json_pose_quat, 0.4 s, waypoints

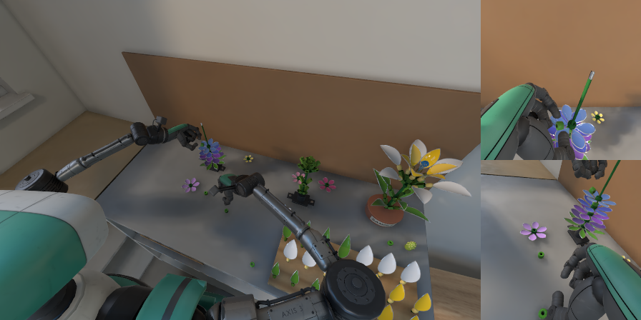R 477 -142 65, -18 29 -94, 85 53 1, 11, tips 18 28 106, 18 65 108, 6 43 74, -10 40 66, -22 39 60. L 647 -18 164, -2 -69 -73, -100 1 2, 11, tips 18 -28 106, 17 -66 108, 7 -43 74, -9 -40 66, -21 -39 60. Base. Camera 101 -352 761, 61 20 -76, 19 -98 -10
{"right": {"position": [0.477, -0.142, 0.065], "rotation": [0.149, -0.476, -0.862, -0.086], "gripper": 0.011, "thumb": [0.018, 0.028, 0.106], "index": [0.018, 0.065, 0.108], "middle": [0.006, 0.043, 0.074], "ring": [-0.010, 0.040, 0.066], "little": [-0.022, 0.039, 0.060]}, "left": {"position": [0.647, -0.018, 0.164], "rotation": [0.269, 0.655, -0.658, 0.254], "gripper": 0.011, "thumb": [0.018, -0.028, 0.106], "index": [0.017, -0.066, 0.108], "middle": [0.007, -0.043, 0.074], "ring": [-0.009, -0.040, 0.066], "little": [-0.021, -0.039, 0.060]}, "base": [0.000, 0.000, 0.000]}

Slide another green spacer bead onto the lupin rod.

{"right": {"position": [0.427, -0.159, 0.034], "rotation": [0.143, -0.380, -0.912, -0.064], "thumb": [0.018, 0.029, 0.107], "ring": [-0.010, 0.040, 0.065], "little": [-0.021, 0.039, 0.059]}, "left": {"rotation": [0.267, 0.656, -0.656, 0.258], "index": [0.017, -0.065, 0.108], "ring": [-0.009, -0.040, 0.065], "little": [-0.021, -0.039, 0.059]}}
